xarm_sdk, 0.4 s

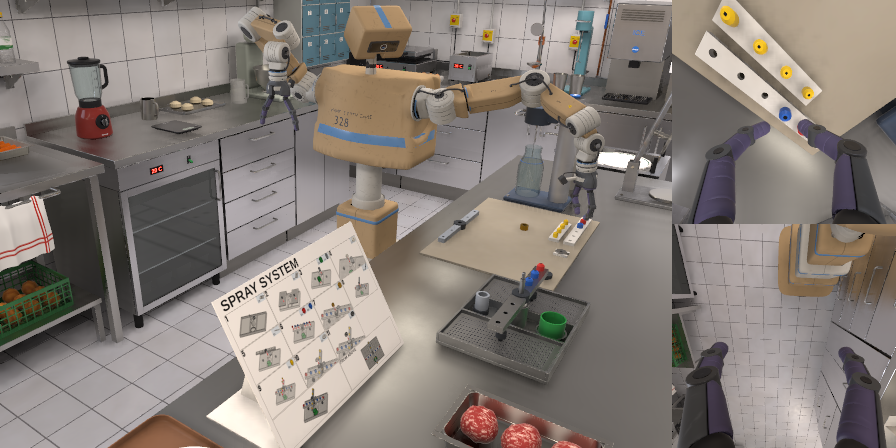R 288 -192 289, 0 0 -100, 0 100 0, 126, tips 0 -74 146, 0 74 147. L -57 757 69, -7 7 -100, -71 -70 0, 32, tips 0 24 146, 0 -24 146. Base. Camera 1813 1059 774, -76 -51 -40, -56 83 1
right.set_servo_cartesian([287.6, -191.6, 289.4, 180.0, -0.1, 179.9])
right.set_gripper_position(850)
right.move_thumb(0.0, -74.4, 146.1)
right.move_index(0.0, 73.6, 146.7)
left.set_servo_cartesian([-56.7, 757.1, 69.4, 179.8, 5.5, -45.6])
left.set_gripper_position(214)
left.move_thumb(0.0, 24.4, 146.3)
left.move_index(0.0, -23.9, 146.2)
base.move(0.0, 0.0, 0.0)

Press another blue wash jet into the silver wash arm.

right.set_servo_cartesian([287.7, -192.1, 289.3, 180.0, -0.1, 179.9])
left.set_servo_cartesian([-58.2, 758.2, 40.0, 179.9, 5.8, -45.6])
left.set_gripper_position(213)
left.move_thumb(0.0, 24.4, 146.4)
left.move_index(0.0, -23.8, 146.3)
